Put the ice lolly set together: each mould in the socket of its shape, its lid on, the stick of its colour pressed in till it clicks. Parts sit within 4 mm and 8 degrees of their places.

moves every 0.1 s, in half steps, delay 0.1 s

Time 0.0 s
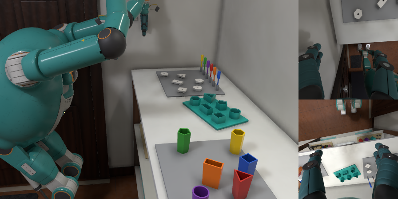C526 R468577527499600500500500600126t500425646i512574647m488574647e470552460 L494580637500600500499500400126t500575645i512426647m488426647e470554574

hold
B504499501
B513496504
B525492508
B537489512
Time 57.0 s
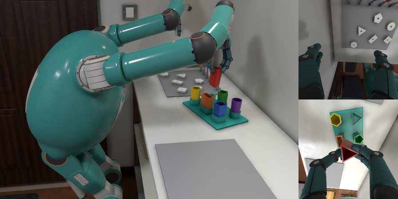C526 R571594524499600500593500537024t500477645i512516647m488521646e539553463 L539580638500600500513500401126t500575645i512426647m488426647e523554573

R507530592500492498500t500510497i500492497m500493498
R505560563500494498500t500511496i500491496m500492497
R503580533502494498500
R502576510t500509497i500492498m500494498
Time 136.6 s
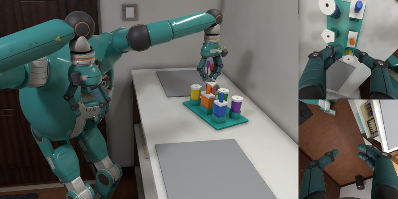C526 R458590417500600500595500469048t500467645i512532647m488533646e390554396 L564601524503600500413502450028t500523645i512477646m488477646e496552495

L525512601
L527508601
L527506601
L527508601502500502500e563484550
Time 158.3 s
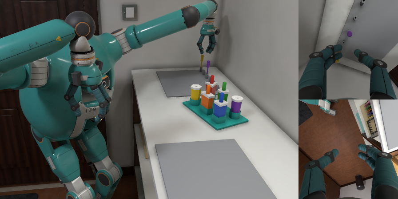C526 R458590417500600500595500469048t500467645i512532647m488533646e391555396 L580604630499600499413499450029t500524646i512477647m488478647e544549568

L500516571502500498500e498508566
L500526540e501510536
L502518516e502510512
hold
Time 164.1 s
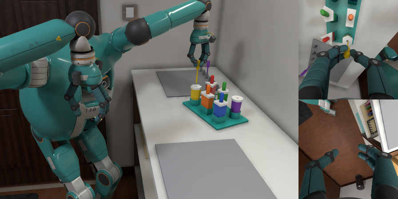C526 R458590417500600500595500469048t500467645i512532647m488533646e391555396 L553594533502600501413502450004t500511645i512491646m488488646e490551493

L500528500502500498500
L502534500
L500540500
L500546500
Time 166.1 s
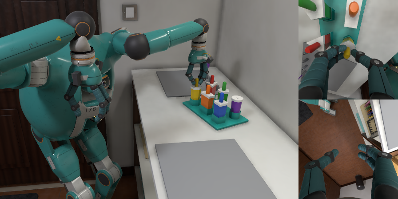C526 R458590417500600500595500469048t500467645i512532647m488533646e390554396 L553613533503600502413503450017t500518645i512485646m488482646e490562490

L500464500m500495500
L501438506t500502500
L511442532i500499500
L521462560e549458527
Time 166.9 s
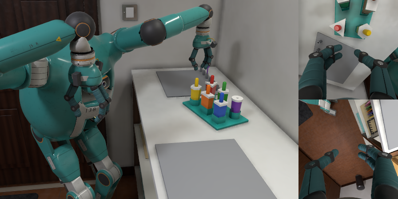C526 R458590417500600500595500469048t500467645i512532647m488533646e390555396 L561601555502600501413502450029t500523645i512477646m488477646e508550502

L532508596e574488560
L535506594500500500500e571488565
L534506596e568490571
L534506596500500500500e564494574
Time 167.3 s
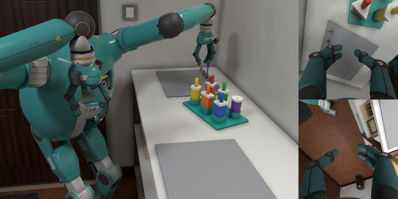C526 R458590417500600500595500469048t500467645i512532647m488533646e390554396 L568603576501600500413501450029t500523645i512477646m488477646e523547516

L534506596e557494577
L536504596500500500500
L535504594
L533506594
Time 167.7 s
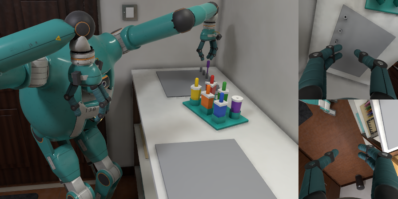C526 R458590417500600500595500469048t500467645i512532647m488533646e390555396 L576604597500600500413500450029t500523645i512477646m488477646e536547534

L533506590502500500500
L530508583e528504583
L522516558500500500500
L511524532
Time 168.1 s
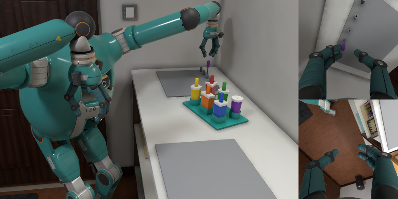C526 R458590417500600500595500469048t500467645i512532647m488533646e390555396 L582606614499600500413499450029t500523645i512477646m488477647e542549552

L504518513
hold
hold
hold
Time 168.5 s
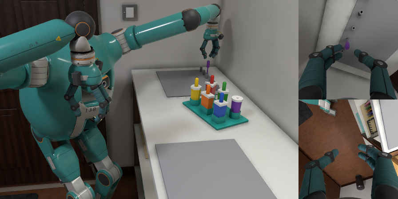C526 R458590417500600500595500469048t500467645i512532647m488533646e391555396 L583608616500600500413500450029t500523645i512477646m488477647e543550553

hold
L500518498
L500536498
L502542498
L500536498500500498500
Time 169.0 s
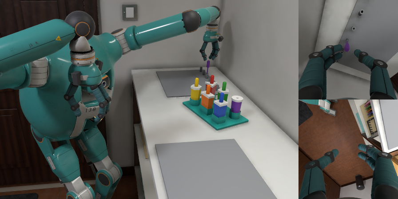C526 R458590417500600500595500469048t500467645i512532647m488533646e391555396 L583613616500600500413500450029t500523645i512477646m488477647e544553552

L500526500
L500520500
L500512500
hold
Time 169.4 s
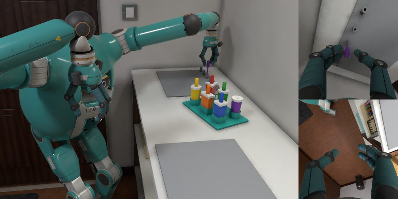C526 R458590417500600500595500469048t500467645i512532647m488533646e391555396 L583619615500600500413500450029t500523645i512477646m488477647e545555552

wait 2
Lt500496500i500505500m500505500
hold
Lt500496500i500505500m500505500
Lt500496500i500505500m500505500
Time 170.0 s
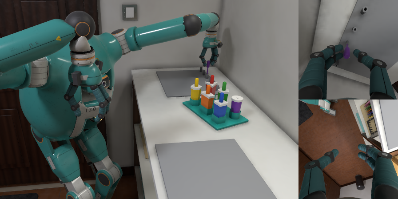C526 R458590417500600500595500469048t500467645i512532647m488533646e391555396 L583619615501600500413500450022t500520645i512481646m488481647e545555551

Lt500496500i500505500m500505500
Lt500496500i500505500m500505500
Lt500496500i500505500m500505500
Lt500496500i500505500m500505500
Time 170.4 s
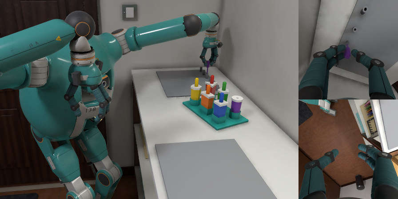C526 R458590417500600500595500469048t500467645i512532647m488533646e391555396 L583619615501600500413501450011t500515645i512487647m488487647e545555551

Lt500501500i500505500m500501500
Lt500501500i500505500
L500484500i500505500
L500458500t500498499i500501499m500502499
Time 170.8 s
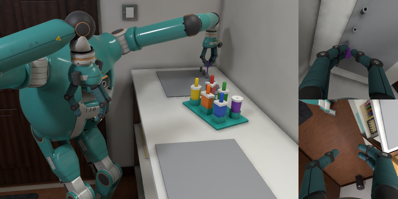C526 R458590417500600500595500469048t500467645i512532647m488533646e391555396 L583619615500600500413500450009t500516646i512492647m488488647e544555551

L500440486t500493498i500502498m500505498e489468494
L502436462i500502498e481464475
L504446432i500504498m500505498
L505468410t500493497i500505498m500507498
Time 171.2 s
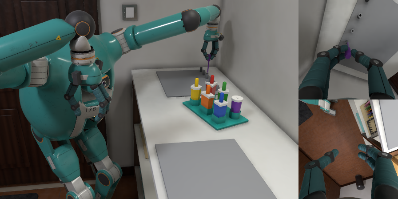C526 R458590417500600500595500469048t500467645i512532647m488533646e391555396 L583606610501600500413501450006t500514645i512492646m488489646e541548546

L507478398
L507482396i500505498
L505484398m500507497e465492436
L505484398
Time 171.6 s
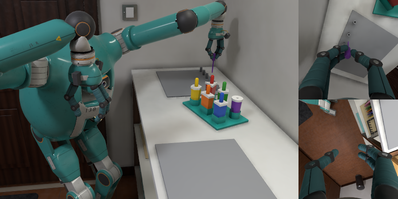C526 R458590417499600500595500469048t500467645i512532647m488533646e391555396 L585601587501600500413501450005t500513645i512492646m488489647e534548530

L507482398
L507482396
L508482394
L508482394
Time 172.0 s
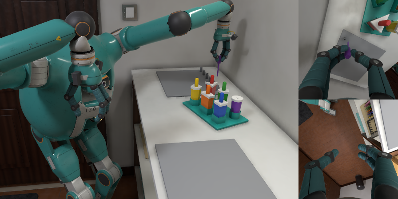C526 R458590417500600500595500469048t500467645i512532647m488533646e391555396 L586598565500600500413501450005t500513645i512492646m488489646e526549518

L507482396e470498467
L505482398e470494471
L505482398
L508482394
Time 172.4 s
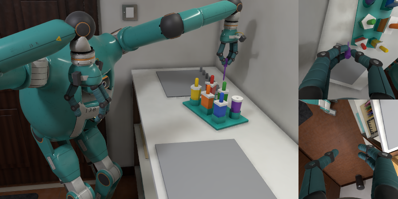C526 R458590417500600500595500469048t500467645i512532647m488533646e391555396 L587594542500600500413500450005t500513645i512492646m488489646e519549511

L507484396t500493497i500505498m500507497
L507484398
L507482400e494494497
L506482402t500492497i500506498m500508497
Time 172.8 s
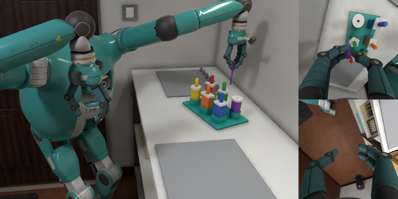C526 R458590417500600500595500469048t500467645i512532647m488533646e391555396 L589590519500600501413500450005t500513645i512492646m488489646e517550509

L504492418t500491497m500509497
L504514448t500490496i500507497m500510496
L504518472t500492497i500506498m500508497
L501510490t500494497i500504498m500507497
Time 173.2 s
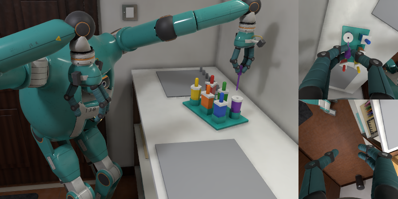C526 R458590417500600500595500469048t500467645i512532647m488533646e391555396 L589590504500600500413500450005t500513645i512493646m488489646e518551508

hold
hold
hold
hold
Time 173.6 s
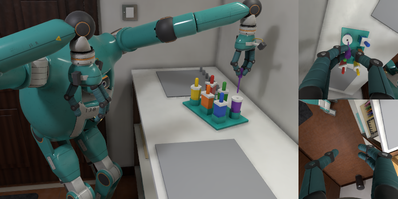C526 R458590417500600500595500469048t500467645i512532647m488533646e391555396 L589591503500600500413500450005t500514645i512493646m488490646e517551508

L502508500
L504518501
L504522501502500500500
L502522500
L502520500
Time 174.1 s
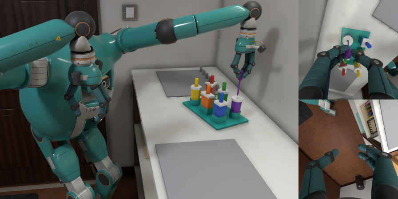C526 R458590417500600500595500469048t500467645i512532647m488533646e391555396 L590595503500600501413500450005t500514645i512493646m488490646e518554507

L502522500
L500530502
L500540500e494518489
L500548498e494520489
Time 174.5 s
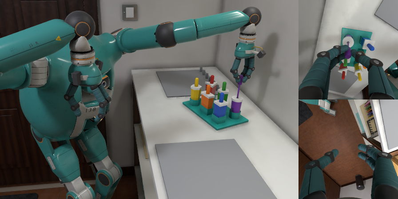C526 R458590417500600500595500469048t500467645i512532647m488533646e391555396 L590601503500600501413500450005t500514645i512493646m488490646e517557505

L500548500e494524489
L500542500e495518491
L500542500
L502526500
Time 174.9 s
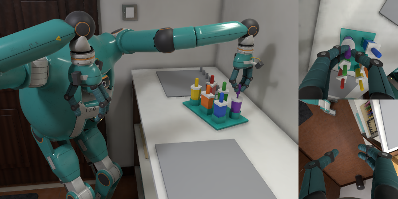C526 R458590417500600500595500469048t500467645i512532647m488533646e391555396 L590611503500600501413500450005t500514645i512493646m488490646e516561504

L500522500
hold
L500506500t500492497i500504499m500507497
Lt500491497m500508497
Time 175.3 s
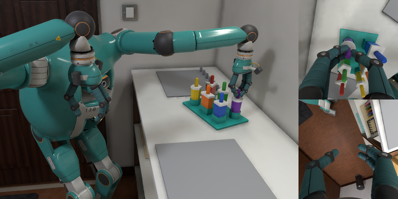C526 R458590417500600500595500469048t500467645i512532647m488533646e391555396 L590614503500600501413501450005t500514644i512493646m488490646e516563503

Lt500490496i500505498m500509496
Lt500492497m500507497
L500504500t500498499i500502499m500502499
L500502500t500501500i500499500m500499500
Lt500502500i500497500m500498500
L500500500t500503500i500496500m500497500
Lt500504500i500495500m500496500
L500498500t500505500i500490500m500494500
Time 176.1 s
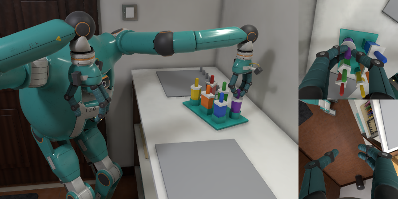C526 R458590417500600500595500469048t500467645i512532647m488533646e391555396 L590614503500600501413500450011t500517645i512490646m488487646e516563503

L500496500t500502501i500492501
L500490500m500497501
L500464500
L500434502
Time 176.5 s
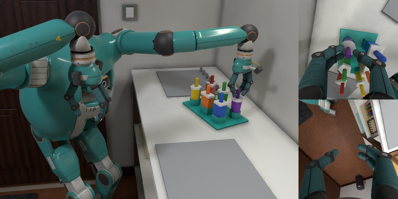C526 R458590417500600500595500469048t500467645i512532647m488533646e391555396 L590612503500600501413500450020t500519645i512482646m488482646e516561504

L497414508
L493410519e503448519
L485430548e492456511
L477458575e482472499
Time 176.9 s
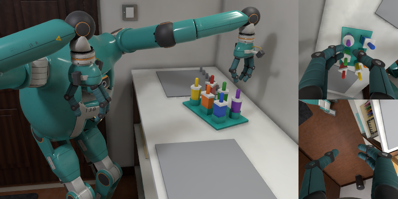C526 R458590417500600500595500469048t500467645i512532647m488533646e391555396 L589594506500600501413501450020t500519646i512482646m488482647e516552507

L472484591e482480495
L471496599
L469504601
L469502601
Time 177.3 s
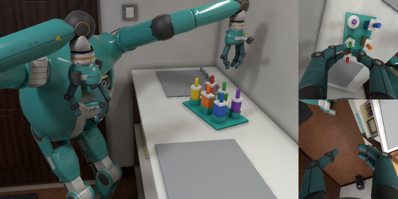C526 R458590417500600500595500469048t500467645i512532647m488533646e390555396 L583591527500600500413501450020t500519646i512482646m488482647e513548506

L469500601
L471500599500500502500e510482518
L476500581
L481502562
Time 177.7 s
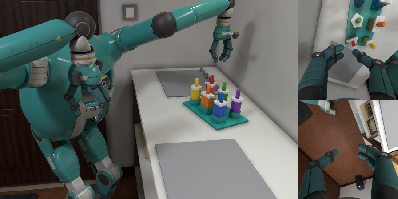C526 R458590417500600500595500469048t500467645i512532647m488533646e391555396 L577591548500600499413500450020t500519646i512482646m488482647e515545510

L489500533
hold
L500500500
hold
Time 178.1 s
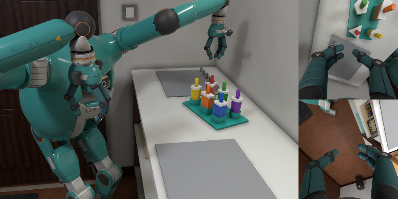C526 R458590417500600500595500469048t500467645i512532647m488533646e391555396 L575591554500600500413500450020t500519646i512482646m488482647e516545510

hold
hold
hold
hold
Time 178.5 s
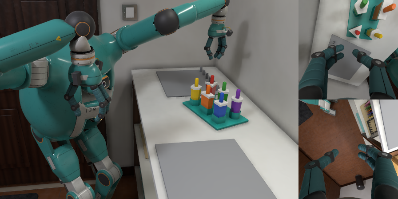C526 R458590417500600500595500469048t500467645i512532647m488533646e391555396 L575591554500600500413500450020t500519646i512482646m488482647e516545510

hold
hold
hold
hold
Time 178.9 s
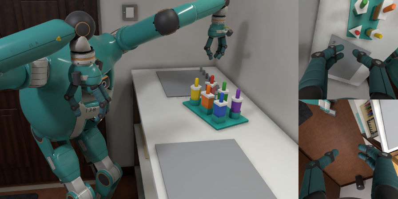C526 R458590417500600500595500469048t500467645i512532647m488533646e391555396 L575591554500600500413500450020t500519646i512482646m488482647e516545510

done
